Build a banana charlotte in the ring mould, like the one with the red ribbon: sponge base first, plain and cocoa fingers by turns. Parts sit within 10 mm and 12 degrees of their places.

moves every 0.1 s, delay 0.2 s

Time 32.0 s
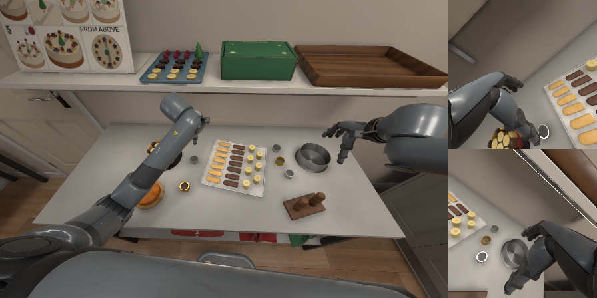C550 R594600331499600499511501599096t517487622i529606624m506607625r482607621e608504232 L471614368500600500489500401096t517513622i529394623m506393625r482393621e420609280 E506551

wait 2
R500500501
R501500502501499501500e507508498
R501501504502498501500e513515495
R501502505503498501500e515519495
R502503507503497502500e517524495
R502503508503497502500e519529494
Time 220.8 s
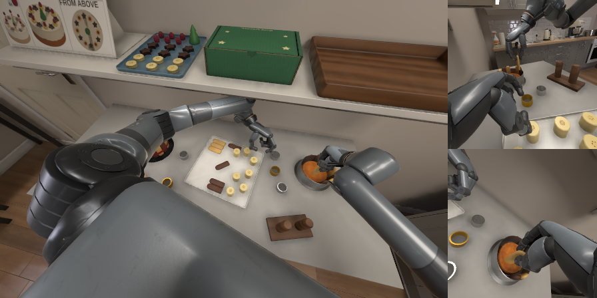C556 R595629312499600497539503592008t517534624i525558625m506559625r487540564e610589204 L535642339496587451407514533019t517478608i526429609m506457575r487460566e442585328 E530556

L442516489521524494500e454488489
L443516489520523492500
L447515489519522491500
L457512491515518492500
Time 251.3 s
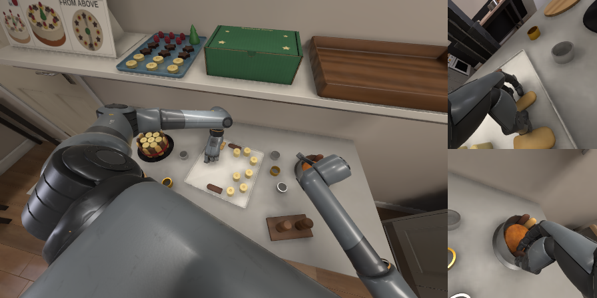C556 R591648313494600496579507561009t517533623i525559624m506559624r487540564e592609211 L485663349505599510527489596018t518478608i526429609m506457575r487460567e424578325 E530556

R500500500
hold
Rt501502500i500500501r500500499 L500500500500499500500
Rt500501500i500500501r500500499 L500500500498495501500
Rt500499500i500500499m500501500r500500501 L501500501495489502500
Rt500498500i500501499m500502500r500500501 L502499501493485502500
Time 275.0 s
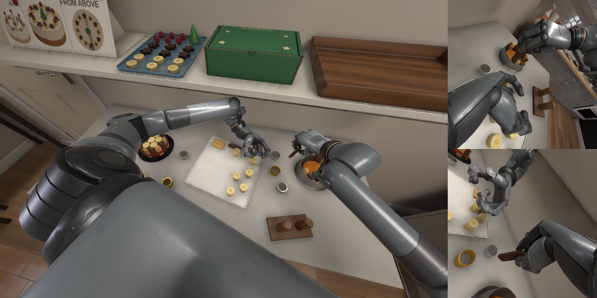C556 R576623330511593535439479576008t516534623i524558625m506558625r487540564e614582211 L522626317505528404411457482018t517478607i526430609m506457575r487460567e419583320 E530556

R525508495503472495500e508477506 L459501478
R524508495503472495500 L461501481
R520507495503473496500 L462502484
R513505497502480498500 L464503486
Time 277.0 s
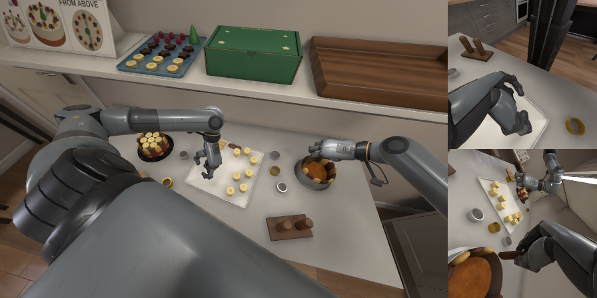C556 R590628327497590544404485524008t517533624i524558625m506557625r487540564e618572216 L476639323452587501456474586018t517478607i526430609m506457575r487460567e410574318 E530556

L512514545498537482500
L516515549495536482500
L518516551494536483500
L518515549493533485500
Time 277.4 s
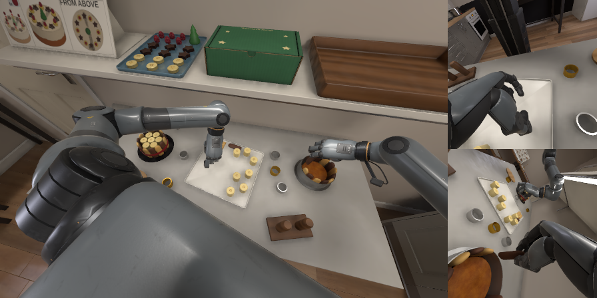C556 R590628327497590544404485524008t517533624i524558625m506557625r487540564e618572216 L482645340478596516496483598018t517478607i526430609m506457575r487460567e418578323 E530556

L517513544493527489500
L512511528495517493500
L506509512498508497500
Rt500504499m500499499 L501505503
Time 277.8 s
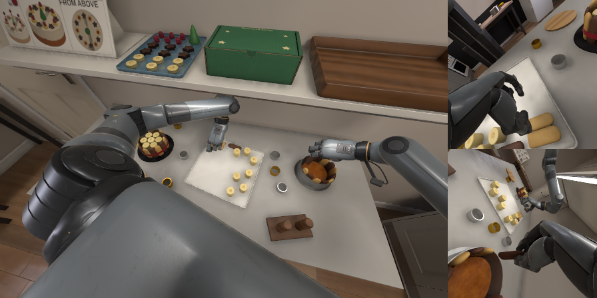C556 R590628327497590544404485524008t517533624i524558625m506557625r487540564e618572215 L490652360504600508538491592018t517478607i526430609m506457575r487460567e433581328 E530556

hold
hold
hold
hold
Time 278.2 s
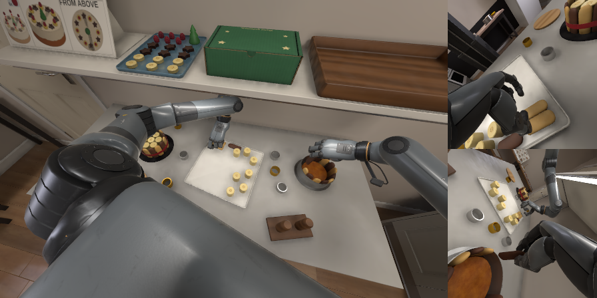C556 R590628327497590544404485524008t517533624i524558625m506557625r487540564e619572216 L491653361505600507540491591018t517478607i526430609m506457575r487460567e434582328 E530556

R499504499 L500503500500499500500
R499508499500501500500 L500508501500496500500
R498514499499502500500 L501517501500493499500
R498518500499503500500 L502522501501491499500
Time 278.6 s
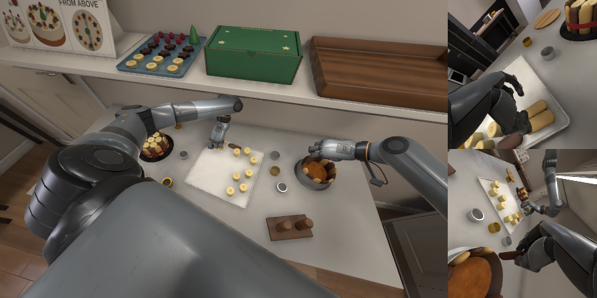C556 R590630327497590544404485525008t517533624i524558625m506557625r487540564e618573216 L491655362505600508537491592018t517478607i526430609m506457575r487460567e435582328 E530556

R496520500 L501518501501492500500
R495518499500501501500 L500511501500495500500
R496515499 L499505499499498501500
R497515499500500499500 L498502496498499501500
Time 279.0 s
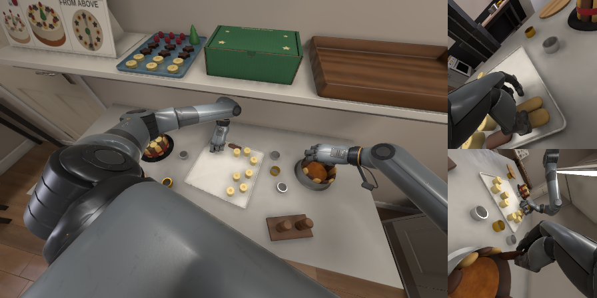C556 R589637326498590543405485527008t517533624i524558625m506557625r487540564e617577216 L491662362504600509528490596018t517478607i526430609m506457575r487460567e436585327 E530556

R498516499499500497500 L496502492497500501500
R497515499499500496500 L494502488496500501500t500501501
R497511499499500496500e501498503 L493502486497500501500
R498508499500500496500 L493501487498500501500
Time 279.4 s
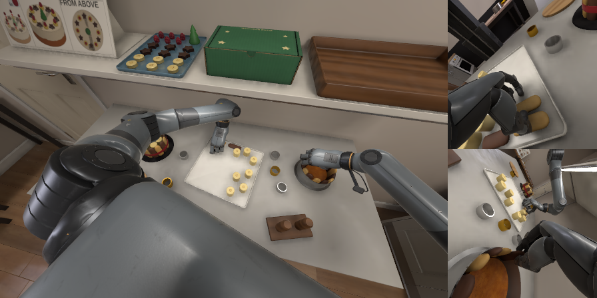C556 R588645326501590543405488528008t517534624i524558625m506558625r487540564e616579217 L490663359503600505526494596018t517478607i526430609m506457575r487460567e435586326 E530556

L496501491
R499501500500500499500 L499500497502500499500
R500500500 L500501501505500498500
L500501502506500497500
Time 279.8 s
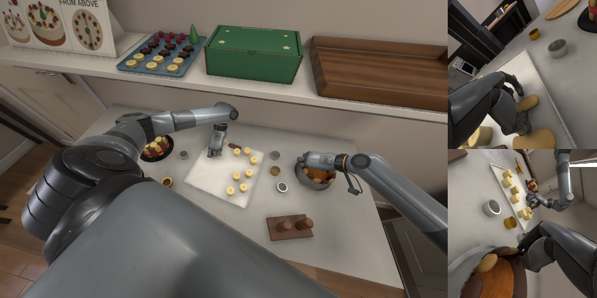C556 R587647326504590542404491528008t517534624i524558625m506558625r487540564e616578217 L488663355502600505526495596019t517479608i526430609m506457575r487460567e432586325 E530556

L501501501504500498500
L500501500502500499500
hold
L500501501
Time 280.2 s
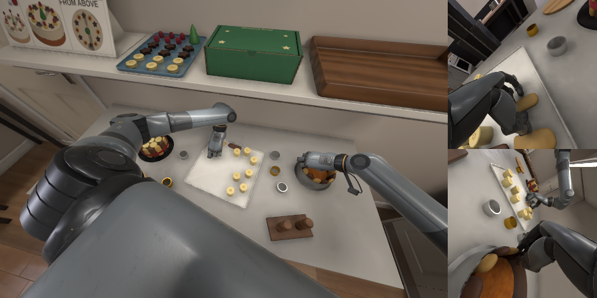C556 R587647326504590542404492528008t517534624i524558625m506558625r487540564e616578217 L488663356505599511526488596019t517479608i526430609m506457575r487460567e429586324 E530556

Li500499501
hold
Rt500503499i500498499 L500501500499500500500t500497500i500502501
Rt500501500i500499500m500499500 L501502502494497503500t500495500i499505500
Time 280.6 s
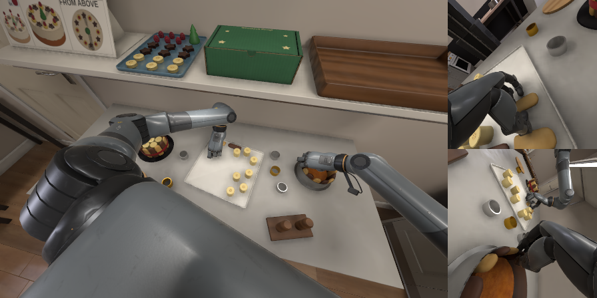C556 R587647326504590542404491528008t517534624i524558625m506558625r487540564e616578217 L488663356505599511526488596019t517479608i526430609m506457575r487460567e429586324 E530556

Rt500499500i500501500m500501500 L501503503490495505500
Rt500499500i500501500m500502500 L502503502492496503500t500497500i499505500
Rt500498500i500502500m500502500 L501501501t500498500i500500501
Rt500497500i500503500m500503500 Lt500501500i500501500m500500499r500500499
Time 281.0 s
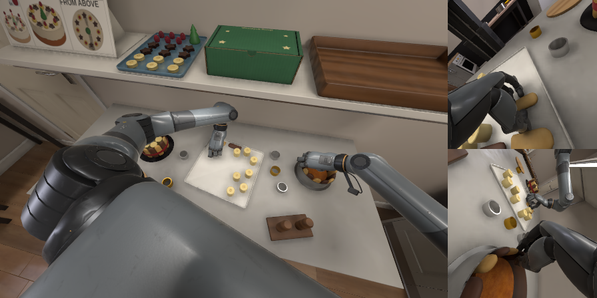C556 R587647326504590542404492528009t516532624i525559625m506558625r487540564e616578217 L488664356500600502522498598012t517474608i526434609m506457575r487460567e435587325 E530556

R499498500t500495500i501507500m500506500r500500501 L500501500500500500500i500501499m500500498r500500498
R500492500t500493500i501509500m500509500r500500502 Lt501500499i500503499m500500497r500500497
R500485501t501495499i501507499m500507500r500500502 Lm500500497r500500497
R497482500499498498500r500500502
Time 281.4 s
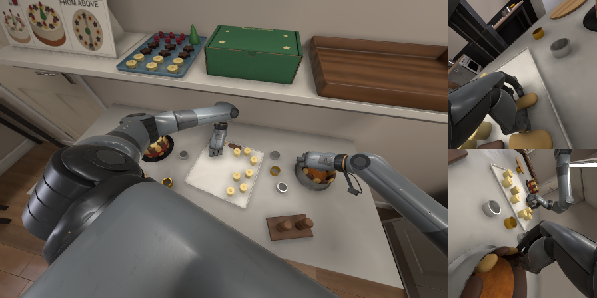C556 R587645326504590543404492528021t516527624i525566625m506565625r487540564e616578217 L489664356500600500521500598012t517475607i526435608m506457573r487460565e435587326 E530556

R494484500497496495500i500501500
R485490501495492488500 L499498500
R477495502494487481500 L499494500
R471497501495484477500 L500485500
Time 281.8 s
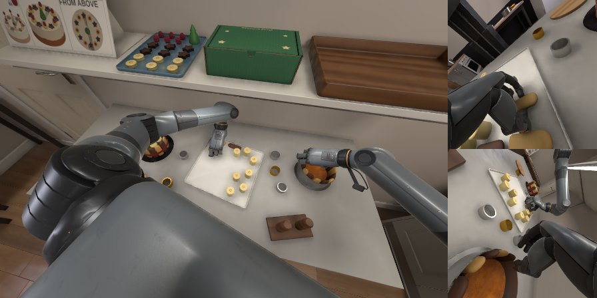C556 R584639326510591539402501521028t517525623i526569625m506569625r487540566e617573220 L488664356500600500521500598012t518475607i526435609m506457571r487460563e435587326 E530556

R470497500496483475500 L501477500e493488504
R469497499499482474500 L505477498501496501500
R470498499501482474500 L513481496502490503500
R470499498504483474500 L528482492503480507500
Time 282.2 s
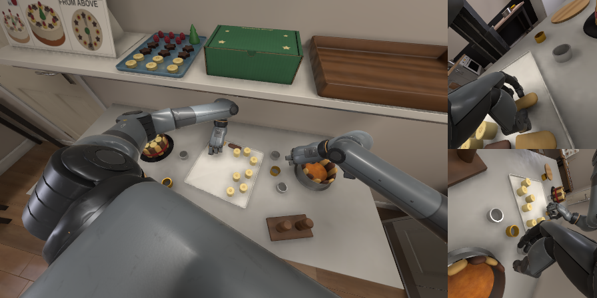C556 R573638326533585540408538495028t517525623i526569625m506569625r487540566e616571232 L489656356500600501519499598012t518475607i526435609m506457571r487460563e433583326 E530556

R471499498506483474500 L542481489505470511500
R472499498508482475500 L550482487504464513500
R472499498510482477500 L553483486503461514500t499499500m500499499r500499499
R473500497513483479500 L554485487501460514500
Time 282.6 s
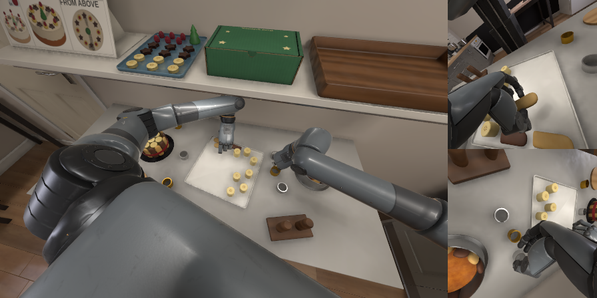C556 R562637326549568555429568480028t517525623i526569625m506569625r487540566e611572243 L502649352487599505486494599012t518475607i526435609m506457571r487460563e439584328 E530556

R476500497513484481500 L553489488499461514500
R484500498510489487500 L552492488498466512500
R491500500506494493500 L552495487497473510500
R497500500 L552498487498483506500
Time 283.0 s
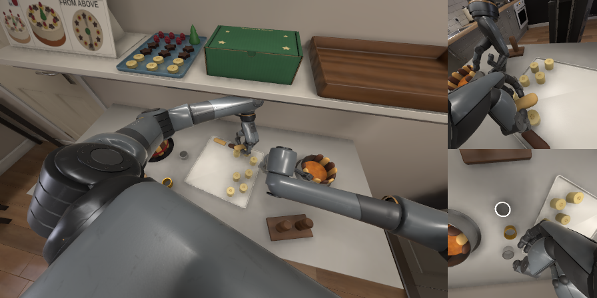C556 R551636326550539578460590481028t517525623i526569625m506569625r487540566e606575249 L528642345465593489432483572012t517474608i526435609m506456570r487459562e453586329 E530556

R500500500500499500500 L551500486
L549502486
L544504487
L531504491
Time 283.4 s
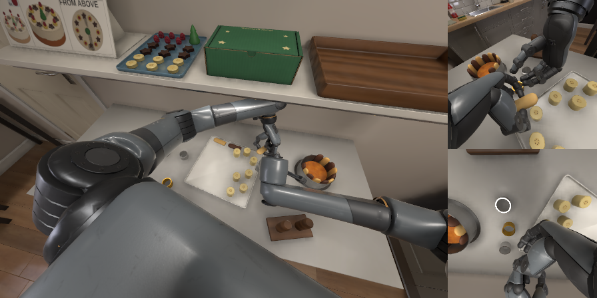C556 R550636326548536580463591481028t517525623i526569625m506569625r487540566e605575249 L549642339462591481423480561012t517474608i526435609m506456570r487459562e472585327 E530556

L516503496
L506501499
L501500500500499500500
hold
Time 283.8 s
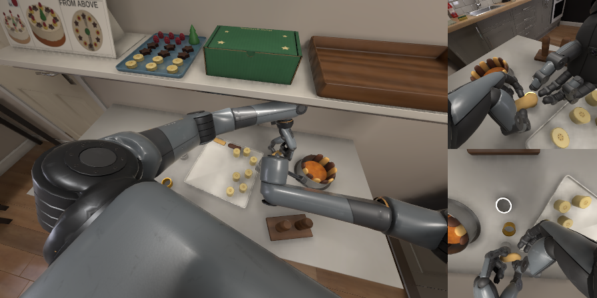C556 R550636326548537580462591481028t517525623i526569625m506569625r487540566e605575249 L559643336462591482423480561012t517474608i526435609m506456570r487459562e481584324 E530556

hold
hold
R500502502499499499500t500504500i500496500m500496500
R501505505499499498500t500503499i500497499m500498499r500500499
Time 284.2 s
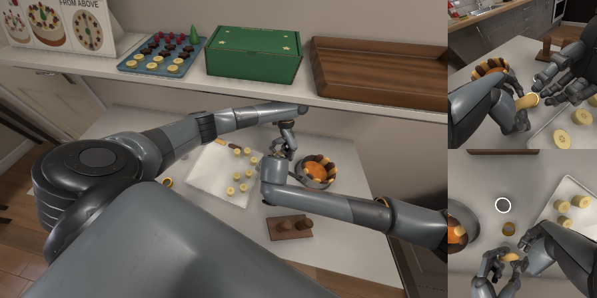C556 R550636326548537580462591481028t517525623i526569625m506569625r487540566e605575249 L559643336462591481423480560012t517474608i526435609m506456570r487459562e481584324 E530556

R505506508t500501500i500497500m500498500r500500501
R509506509t500501500i500498500m500499500r500500501
R509505508t500501500i500498500r500500499
R506504505t500502501i500499500m500499500r500500499
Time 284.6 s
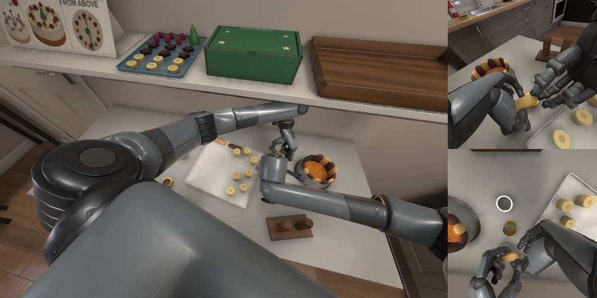C556 R551638328548536580464591480022t517527623i525566625m506566624r487540567e605575250 L559643336462591481423480560012t517474608i526435609m506456570r487459562e481584324 E530556

Rt500502500i500498500m500498500
R501500501t500501500i500501500m500499500r500500501
Ri500501500
Ri500501500
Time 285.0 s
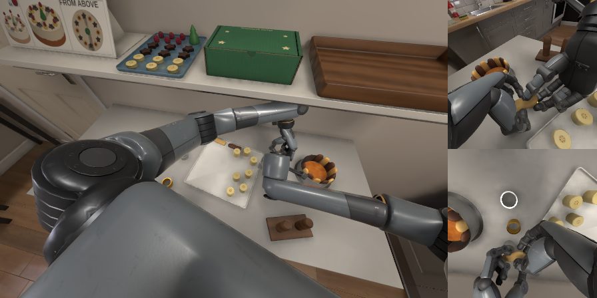C556 R553639330548536580464591480018t517529623i525564625m506565625r487540566e605575250 L559643336462591481423480560012t517474608i526435609m506456570r487459562e481584324 E530556

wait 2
Rt499504500i499494500m500495500
hold
Rt500504500i499494500m500495500
Rt500504500i499494500m500495500
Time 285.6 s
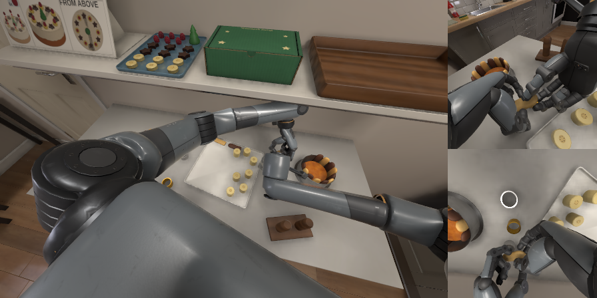C556 R554639330548536580464591480014t517531623i525562625m506562625r487540567e605575250 L559643336462591481423480560012t517474608i526435609m506456570r487459562e481584324 E530556

Rt500501500i499494499m500495500
Ri500497499m500499500
Rt501503499i500498499m500500499r500500499
Rr500500498
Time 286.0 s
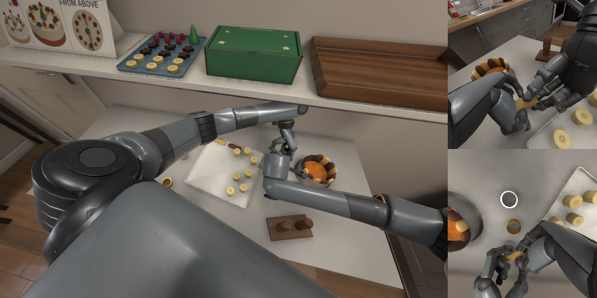C556 R553639330548536580464591480009t516531624i524557625m506557625r487540567e605575250 L559643336462591481423480560012t516474608i526435609m506456570r487459562e481584324 E530556

Rr500500497
hold
hold
Li500501500
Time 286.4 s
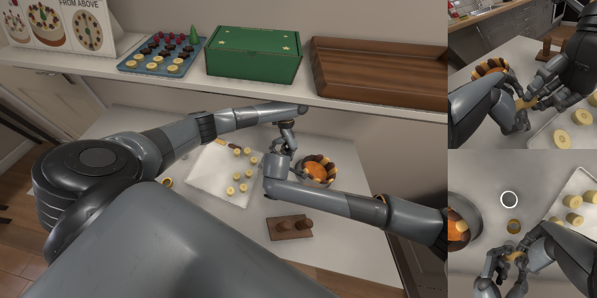C556 R554639330548536580464591480008t517533624i524557625m506558624r487540564e605575250 L559643336462591481423480561012t516474608i526435609m506456570r487459562e481584324 E530556

Li500501500
Lt500501500i500499500
Lt500502500i500498500
Lt500503500i500497500
Lt500504500i500497500
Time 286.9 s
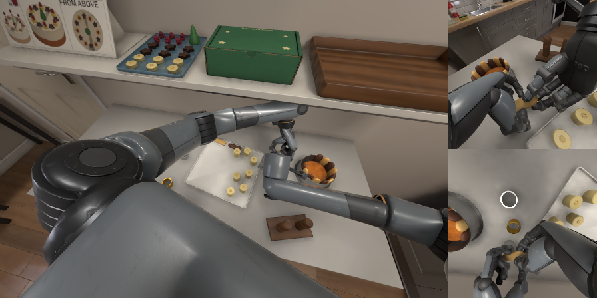C556 R554639330548536580464591480009t517533624i524557625m506558624r487540564e605575250 L559643336462591481423480561014t516475608i526434609m506456570r487459562e481584324 E530556

Li500496500
Lt500501500m500500503r500501502
Lt501499500m500500504r500501503
Lr500501504
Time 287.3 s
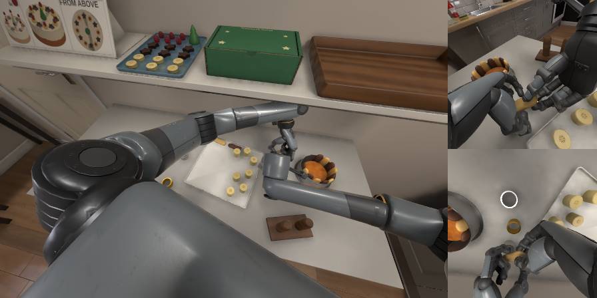C556 R554639330548536580464591480009t517533624i524557625m506558624r487540564e605575250 L559643336462591481423480561019t516479608i526430609m506456570r487459562e481584324 E530556

R498500498 L501497500m500500502
R495501496 L503493501e502494503
R495498491498502501500 L503489503500498499500
R499490485495506504500 L499488506501494498500
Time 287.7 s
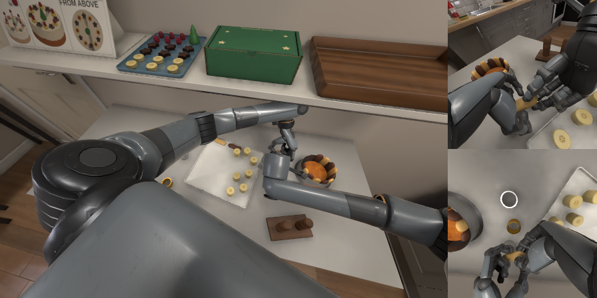C556 R552639330548536580464591480009t517533624i524557625m506558624r487540564e605576250 L559642336462591481423481561019t517478608i526429609m506456574r487460566e481583325 E530556

R509477481492513508500 L490493507502487497500
R520464477488520513500 L477501508504478495500
R528458476487525518500 L467506510505471494500
R530458478488527521500 L463507510506467494500
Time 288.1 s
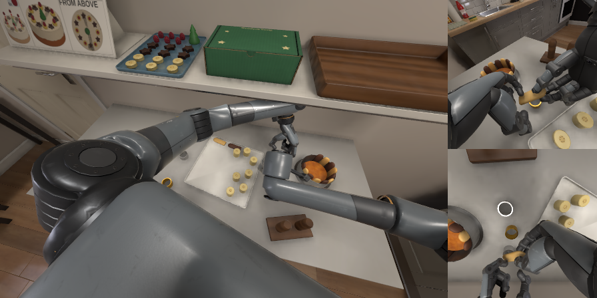C556 R556631321556551565450583478009t517532624i524557625m506558624r487540564e609571246 L555639339471593478412483543019t517478608i526429609m506456574r487460566e468586327 E530556

R529463482489528523500 L464507509507467495500
R530467486492528524500e517480468 L465507508508467496500
R529474490495528524500t499503499r500500499 L466508507508467497500
R528479493498528525500 L465508507509467497500
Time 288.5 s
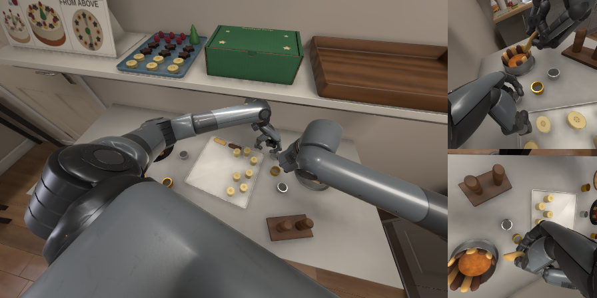C556 R569615312554578532419558493009t517532624i524557625m506558624r487540564e618563232 L541643344490597479401488494019t517478608i526429609m506456574r487460566e438593322 E530556

R526485497501527524500 L465507507509467499500
R526490501504527524500 L465507507509466500500
R524496504506526523500 L468508508509468501500
R522502508509526522500 L469509508508469503500
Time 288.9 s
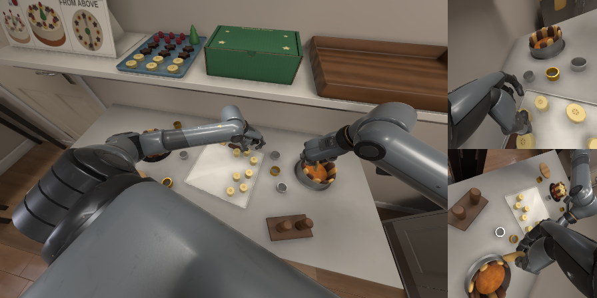C556 R578609309534593516408530525009t516533623i524557625m506558624r487540563e622560216 L527645347500599488413494451019t517478608i526429609m506456574r487460566e420597309 E530556

R519508512509522517500 L476507506506475503500
R517514516507515512500 L485505504504485502500
R515519521505508506500 L493503503502493502500
R512524526502503502500
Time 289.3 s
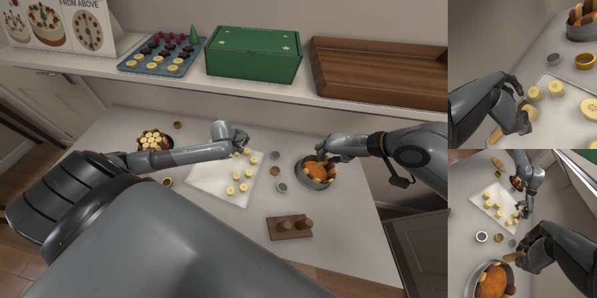C556 R587612315510597520420496560009t516533623i524557625m506558624r487540563e621563206 L515648351501600500441500419019t517478608i526429609m506456574r487460566e415603299 E530556

R509528529t501503500
R508530531 L500501500500500500500
R506527526e494512525
R502518516e496506516
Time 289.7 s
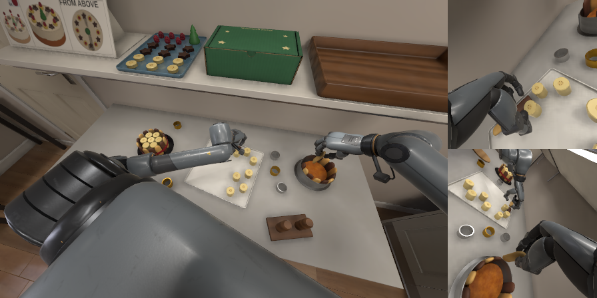C556 R592624327508597521422493562009t516533624i524557625m506558624r487540563e619571216 L514649351500600500443500418019t517478608i526429609m506456574r487460566e416603298 E530556

R500508508e497505508
hold
R501500500
hold
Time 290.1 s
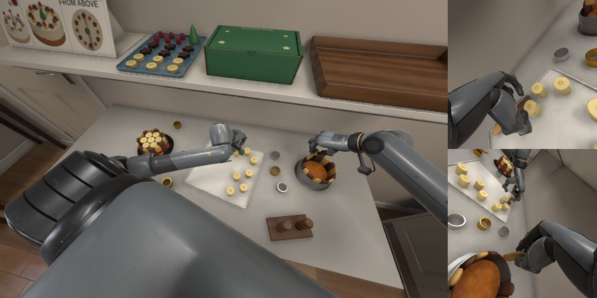C556 R592629332508597522422493562009t516533624i524557625m506558624r487540563e617573221 L514649351500600500443500418019t517478608i526429609m506456574r487460566e416603298 E530556

R500500500
hold
hold
R500503500499501500500 L500504501t500506500i500494500
R500508500499502500500 L500508502t500507500i501493500
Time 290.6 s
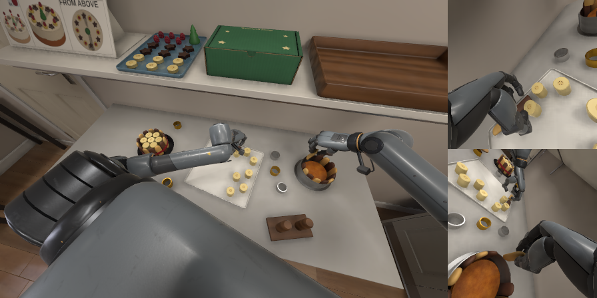C556 R592629332509597522422493562009t516533624i524557625m506558624r487540563e617574221 L514649351500600500443500418019t517478608i526429609m506456574r487460566e416603298 E530556

R500514501498503501500 L501510502
R500518501497503501500 L501511501
R498518502498502501500 L500513501
R496516502500501501500 L500514500
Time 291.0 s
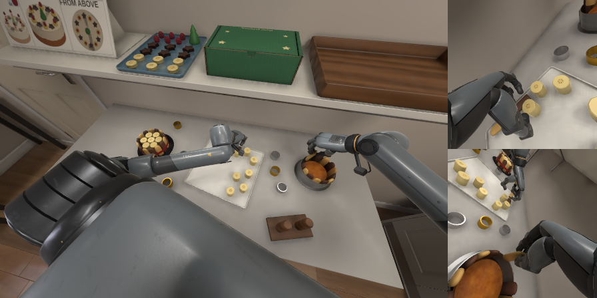C556 R593633332508598519424494564009t516533624i524557625m506558624r487540563e616576222 L515652352500600500443500418028t517484608i527423609m506456574r487460566e417604297 E530556

R496516501 L500512499
R498515500500501499500 L500508499
R497515500498500498500 L500504500
R496515500497500497500
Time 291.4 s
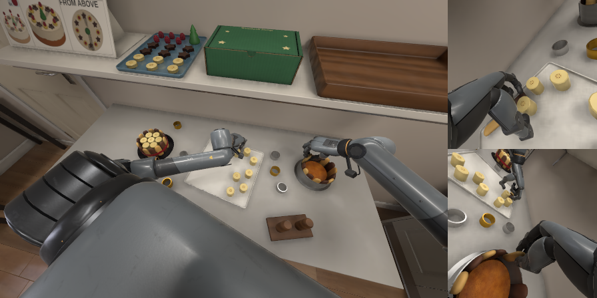C556 R591641333508598518425494566009t516533624i524557625m506558624r487540563e615579223 L515658352500600500443500418029t517485608i527422609m506456574r487460566e417605296 E530556

R497512500497500496500
R498507500498500497500
R499503499499500498500
hold
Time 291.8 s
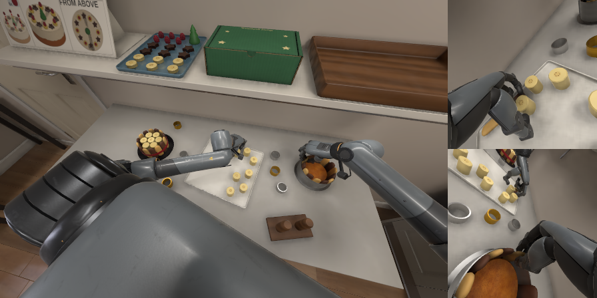C556 R590646332512598514425500566009t516533624i524557625m506558624r487540563e613581225 L515658352500600500443500418029t517485608i527422609m506456574r487460566e417605296 E530556

hold
R500500500
hold
hold
Rt501502500i500499500 Lt500495500i499505500
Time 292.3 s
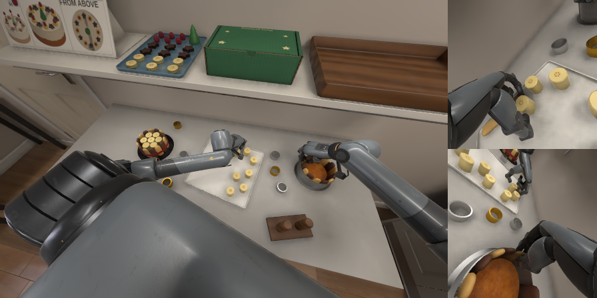C556 R590647332513598513425501566009t516533624i524557625m506558624r487540563e613581226 L515658352500600500443500418029t517485608i527422609m506456574r487460566e417605296 E530556

Rt500499500i500499500m500499500
Ri500501500m500501500 Li499505500
Rt500498500i500502500m500502500 Lt500497500i499505500
Rt500498500i500503500m500503500 Li499505500
Rt500497500i500504500m500504500 Lt500498500i499505500
